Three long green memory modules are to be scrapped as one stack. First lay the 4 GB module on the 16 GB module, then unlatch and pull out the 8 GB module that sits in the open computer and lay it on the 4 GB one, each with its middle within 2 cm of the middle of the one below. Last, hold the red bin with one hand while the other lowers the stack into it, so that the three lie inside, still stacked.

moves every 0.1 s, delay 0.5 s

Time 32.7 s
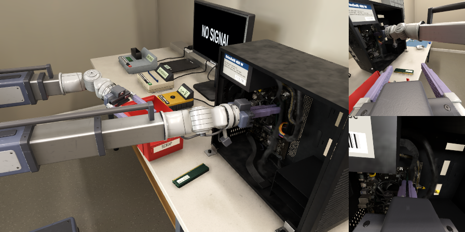C533 R575599414594506534534500406005e492595387 L477612421576527441439500421080e405595451

R495496501
R495497501
R495498501
R496499501
hold
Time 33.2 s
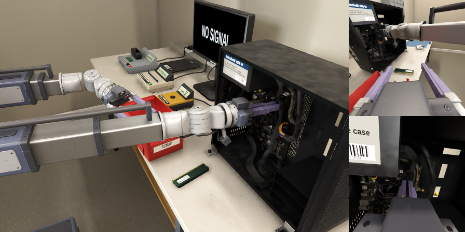C533 R573597414594502533533500406005e490595386 L477612421576527441439500421080e405595451

hold
R496499500
R493499499
R490499498
R488500497
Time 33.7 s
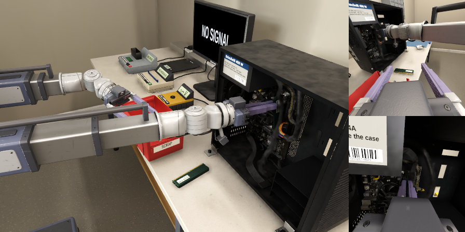C533 R572596414594501533533500406005e488595386 L477612421576527441439500421080e405595451

R483501496500500501500
R479502494500499502500 L499499500500500500474
R476506493500499503500
R476509493501500505500
R470511493503499507500 L500499500
